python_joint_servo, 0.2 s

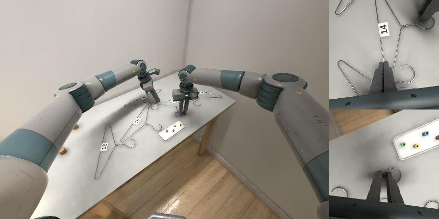R joints 86 13 -100 71 -90 78 -136, 697 -37 12, -1 0 -100, -26 97 0, 14. L joints 75 22 -77 56 -90 73 -46, 796 129 16, 9 -36 -93, -97 -24 0, 1. Torso joints 661. Base. Camera 138 10 589, 70 8 -71, 11 -99 0
right.servo_j([1.505, 0.222, -1.749, 1.241, -1.568, 1.367, -2.378])
right.gripper.move(0.014)
left.servo_j([1.310, 0.392, -1.339, 0.977, -1.572, 1.267, -0.811])
left.gripper.move(0.001)
torso.move(0.661)
base.move(0.000, 0.000, 0.000)

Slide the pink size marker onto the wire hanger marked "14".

right.servo_j([1.501, 0.221, -1.750, 1.240, -1.571, 1.364, -2.379])
left.servo_j([1.310, 0.391, -1.338, 0.975, -1.572, 1.267, -0.813])
left.gripper.move(0.000)
